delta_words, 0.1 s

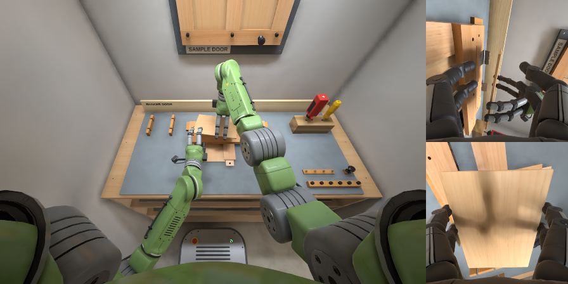R 46 584 484, -3 99 -17, -15 -17 -97, 126, tips 19 -75 145, 18 76 145, -18 76 145, -18 -76 145. L -65 568 405, 5 24 97, -11 -96 25, 68, tips 18 43 147, 18 -41 147, -18 -41 147, -18 41 147. Base. Head 0 56. Camera 701, 0 83 56, 100 0 0

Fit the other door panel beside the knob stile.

R right 1 tipaway 0 close 6t500520505i500470506m500468507r500532506 L left 12 away 2 tipnear 6 ccw 6 tipright 4 open 8t500504500i500496500m500496500r500504500 B500500500
